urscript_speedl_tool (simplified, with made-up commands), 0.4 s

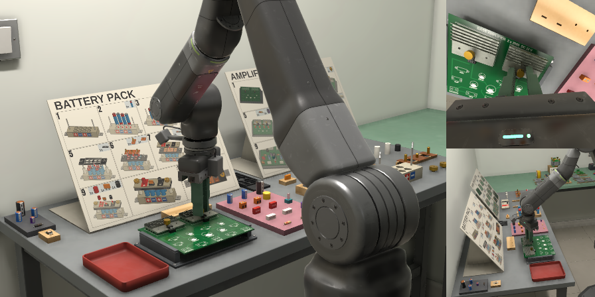R -53 486 1284, 0 100 0, 39 0 92, 18. Base. Camera 529, 0 27 96, 100 1 0

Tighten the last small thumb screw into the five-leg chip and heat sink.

speedl(in_tool([0.002, 0.000, 0.000, 0.00, 0.00, -2.01]), a=5)
rq_move(212)
set_base([0.000, 0.000, 0.000])
